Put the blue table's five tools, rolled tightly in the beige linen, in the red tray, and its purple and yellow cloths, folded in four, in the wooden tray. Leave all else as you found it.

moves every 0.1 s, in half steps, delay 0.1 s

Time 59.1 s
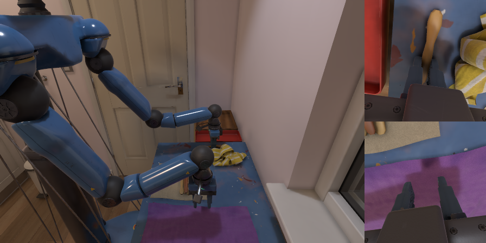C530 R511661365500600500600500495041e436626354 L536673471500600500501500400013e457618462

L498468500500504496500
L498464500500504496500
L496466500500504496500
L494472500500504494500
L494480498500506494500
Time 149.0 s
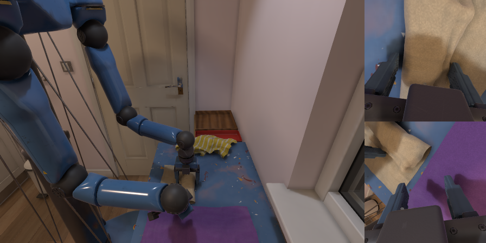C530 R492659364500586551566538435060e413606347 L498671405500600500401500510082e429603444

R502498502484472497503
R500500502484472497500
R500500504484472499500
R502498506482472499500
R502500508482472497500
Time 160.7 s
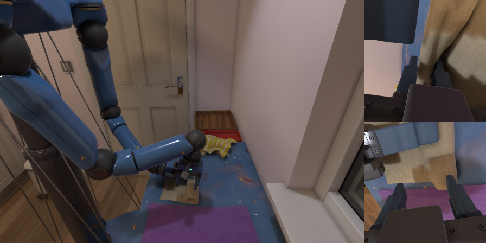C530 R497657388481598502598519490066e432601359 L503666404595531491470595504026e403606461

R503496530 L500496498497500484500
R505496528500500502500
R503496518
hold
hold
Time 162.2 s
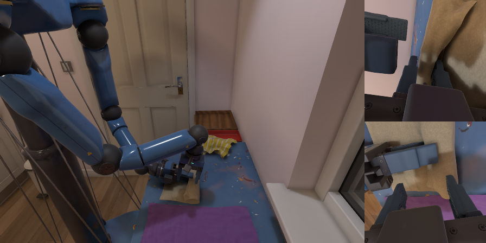C530 R498656393480598502597521490066e435599362 L503665403596526490474596503026e404606460

hold
hold
hold
hold
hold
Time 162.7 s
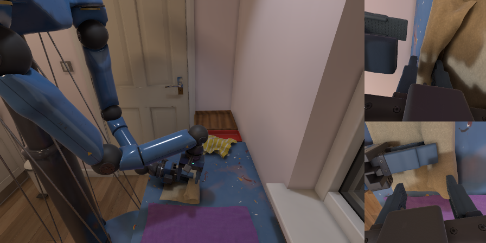C530 R498656393480598502597521490066e435599362 L503665403596526490474596503026e404606460

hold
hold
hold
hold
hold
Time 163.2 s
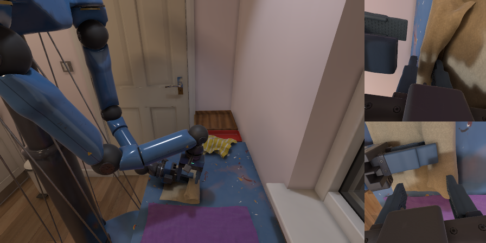C530 R498656393480598502597521490066e435599362 L503665403596526490474596503026e404606460

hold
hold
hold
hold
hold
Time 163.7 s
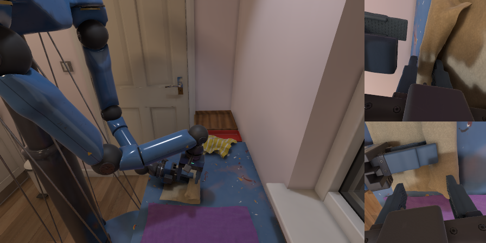C530 R498656393480598502597521490066e435599362 L503665403596526490474596503026e404606460

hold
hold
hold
L500500506
R500500502 L501500512500500500503
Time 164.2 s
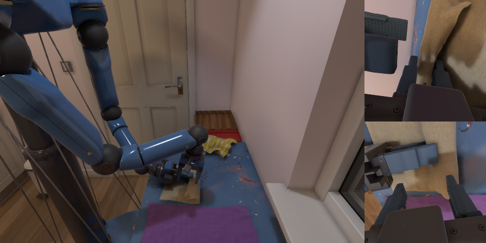C530 R498656393480598502597521490066e435599362 L503666404596526490474596503026e404606461

R508504510500500496500 L501500514
R515506517500500492500 L501500514
R517508519500500492500 L503500514
R515510519500500492500 L503500512
R515512515500500490500 L500500508
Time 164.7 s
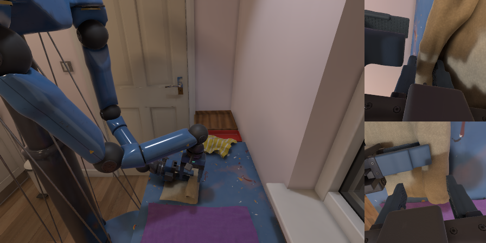C530 R501658397485599501598515490066e437598364 L504666408596526490474596503029e402606462

R513512513500500490500
R508514510500500492500
R504516506500500492500
R502518502500500492500
R500522500500500494500
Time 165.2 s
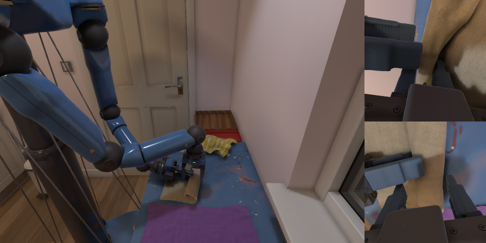C530 R503662399493600501599507490066e435599364 L504666408596526490474596503029e402606462

R500528500500500494500
R500530500
R500530500500500496500
R500528500500500494497
R500520500500500494500
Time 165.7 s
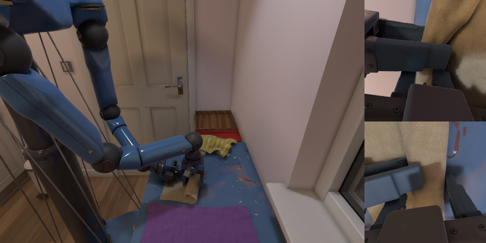C530 R503671399498600501599502490066e434599364 L504666408596526490474596503029e402606462

R500512500
R500506500498500498500
R502502500500500498497
R504500500
R506500498500500500497
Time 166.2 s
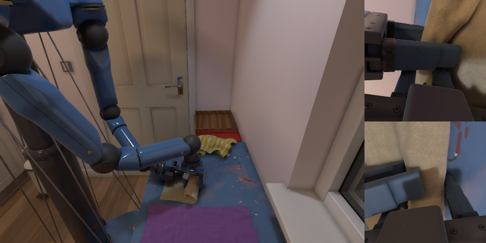C530 R504673399500600500599500490060e433599364 L504666408596526490474596503029e402606462

R506500500
R506500500500500500497
R508498500
R508498500500500500497
R508498500
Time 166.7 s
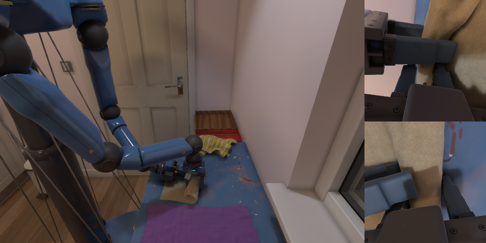C530 R506672399500600500599500490051e435599365 L504666408596526490474596503029e402606462

R508500500500500500497
L496498500
R504500498500500500497 L494498500
L492500500
R502498500500500500497 L492500500
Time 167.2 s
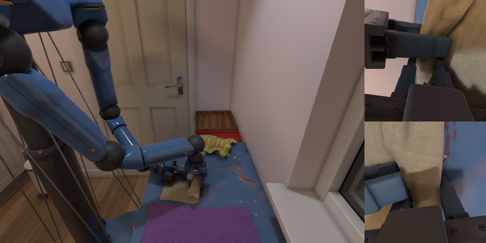C530 R507673398500600500599500490045e437598365 L503666408596526490474596503029e401606463

L492498500
R500500500500500500497 L494498500
R500500500
R500500500500500500497
hold
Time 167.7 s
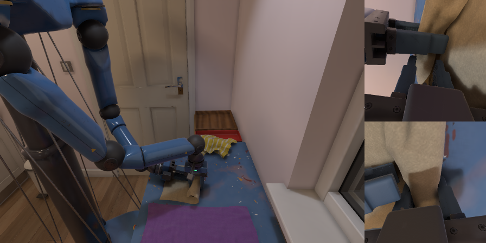C530 R508672399500600500599500490037e437598365 L501666408596526491474596503029e401606464

R500500500500500500497
hold
R500500500500500500497
hold
R498502500500500500497
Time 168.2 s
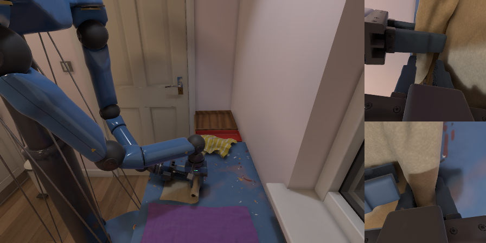C530 R508672399500600500599500490032e437598365 L501666408596526490474596503029e401606464

hold
hold
hold
hold
L497498512500500504503
L493494522500500508505
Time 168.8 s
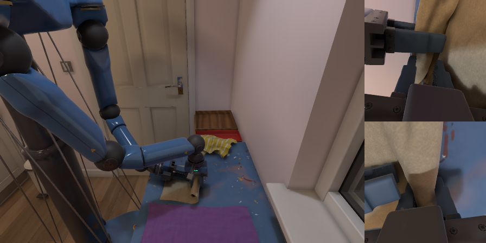C530 R508672399501600500599499490032e437598365 L501665408596527490473596503029e400606464

R498502500 L491492526500500510500
L493492526500500510506
L495492528502500510500
L497490530503500512505
L500490536503500520500
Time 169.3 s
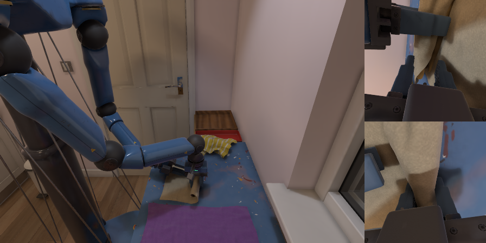C530 R508672399501600500599500490032e437598365 L499663416593536491464593504040e392604470

L498490540503500526505
L498488542503500528500
L500486544503500528506
L500486546503500530500
L500486544503500530505
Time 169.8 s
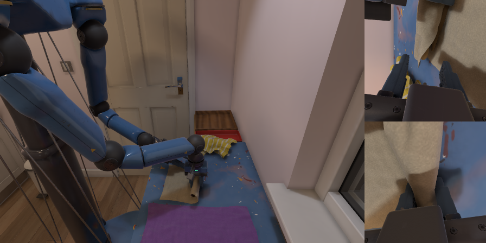C530 R508672399501600500599500490032e437598365 L499660428581558492442581506051e384602468

L499486534503500530500
L499488522503500532500
L501492512503500534500
L500496504503500534504
L504496500503500534500
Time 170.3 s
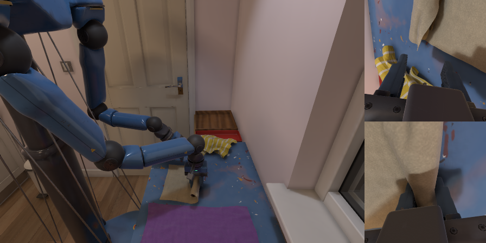C530 R508672399501600500599499490032e437598365 L499657435557582494418557508060e389604462

L508496500503500534500
L512496499504500536500
L514496499504500536505
L518496499505500534500
L520496499505500534500
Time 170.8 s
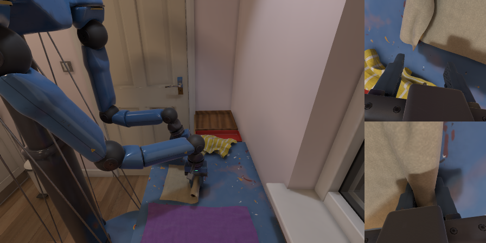C530 R508672399501600500599499490032e437598365 L502656435530595497405530510065e409606456

L524496499504500536500
L526496497504500536505
L528496497503500534500
L528498497503500534500
L520498497503500524500
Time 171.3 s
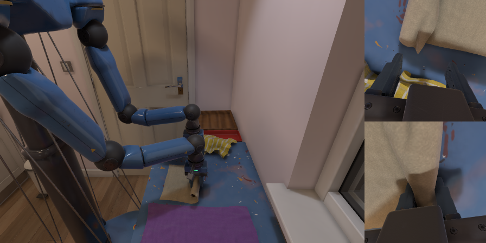C530 R508672399501600500599500490032e437598365 L509655434497600500401497511070e436601450

L508498498
hold
hold
hold
hold
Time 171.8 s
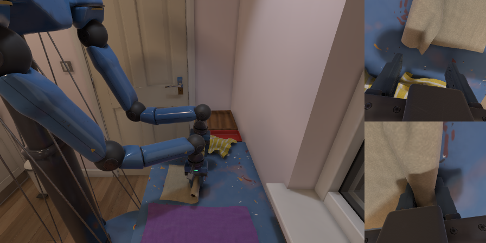C530 R508672399501600500599500490031e437598365 L511655434490599501401489511070e439600450

hold
R500498500497500486500
R500494500497500470500
R500492498496500464497
R500488498496500464500
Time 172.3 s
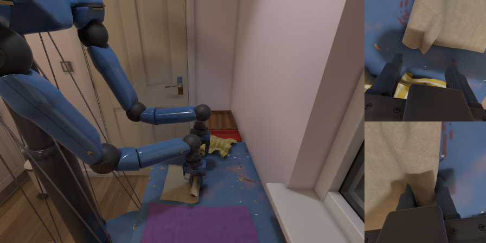C530 R508671399515599499598485490031e427602362 L511655434490599501401489511070e439600450

R500490500496500464500 L500498500
R502492500496500464497
R502492500496500464497
R502494500496500464497
R500494500496500464497
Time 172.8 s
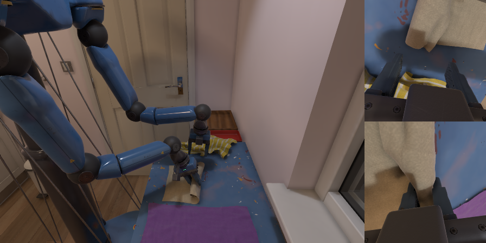C530 R508669398548588495587452491024e414605356 L511655434490599501401490511070e439600450

R500492500496500464497
R500492500496500464500
R500492500496500464500 L498500496
R498494500496500464500 L495500482500500502500
R498496500496500464500 L491500466
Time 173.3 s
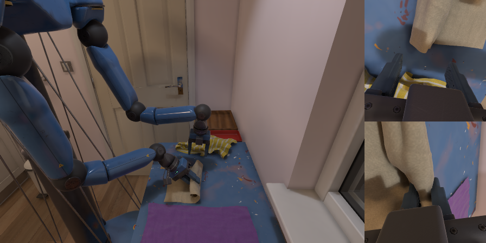C530 R508667398575566492566425493021e406606352 L511655433489599501401489510070e439600449

R500496500497500472500 L491500468500500502500
hold
hold
L500500500
L500500500
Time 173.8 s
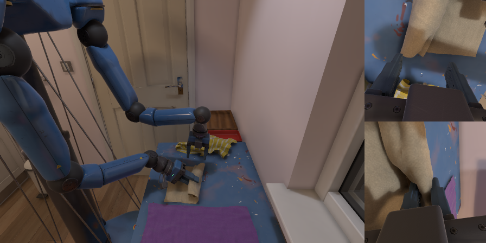C530 R508666398584553491553415495021e405606352 L509655428488599502401488510070e439600448

R498500500500500502513
R492502500501500512500
R488502501503500520521
R486500501503500520500
R484500503501500518508
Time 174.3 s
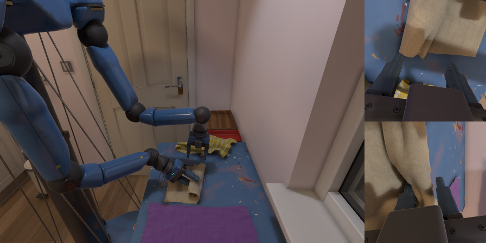C530 R506667399577563492563422494042e405606351 L509655428488599501401488511070e439600448

R482498503501500516500
R482496501501500516504
R484490501503502520500
R484484501503502522500
R482478503503500522500
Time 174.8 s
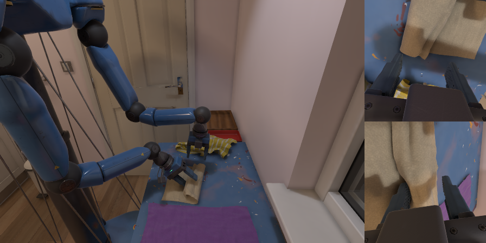C530 R502665399566575493574433492054e405606351 L509655428488599501401488511070e439600448

R478478503503500522500
R474482497501500524500
R470484493501500528497
R463486488503500528500
R457486482503500528500
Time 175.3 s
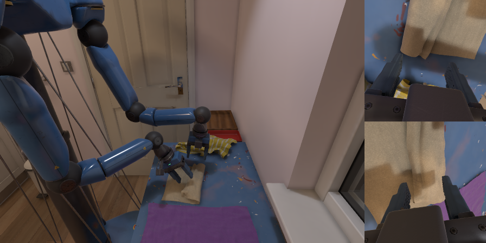C530 R494660399547588495588453491054e405606351 L509655428488599501401488511070e439600448

R451486476503500528497
R447486472503500528497
R440488467503500528497
R442490466501500526497
R467494481501500516497
